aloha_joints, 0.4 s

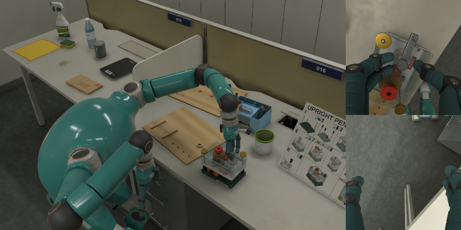R joints 136 101 -67 132 125 -102 -23, 343 -265 225, 0 0 -100, 0 100 0, 126, tips 0 -75 146, 12 74 147, -12 74 147. L joints 125 56 -72 92 -83 91 -31, 565 86 144, 10 -6 -99, -12 -99 5, 30, tips 0 24 145, 12 -23 147, -12 -23 146. Torso joints 317. Base. Camera 731 -1062 1196, -27 76 -59, 96 28 -7
[2.184, 0.974, -1.259, 1.607, -1.442, 1.597, -0.548, 0.24, 0.000, 0.024, 0.145, 0.012, -0.023, 0.147, -0.012, -0.023, 0.146, 2.368, 1.755, -1.166, 2.304, 2.185, -1.789, -0.404, 1.00, 0.000, -0.075, 0.146, 0.012, 0.074, 0.147, -0.012, 0.074, 0.147, 0.317, 0.000, 0.000, 0.000]

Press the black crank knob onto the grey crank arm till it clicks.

[2.246, 0.996, -1.230, 1.577, -1.395, 1.672, -0.513, 0.24, 0.000, 0.024, 0.145, 0.012, -0.023, 0.147, -0.012, -0.023, 0.146, 2.368, 1.754, -1.166, 2.304, 2.186, -1.789, -0.403, 1.00, 0.000, -0.075, 0.146, 0.012, 0.074, 0.147, -0.012, 0.074, 0.147, 0.317, 0.000, 0.000, 0.000]
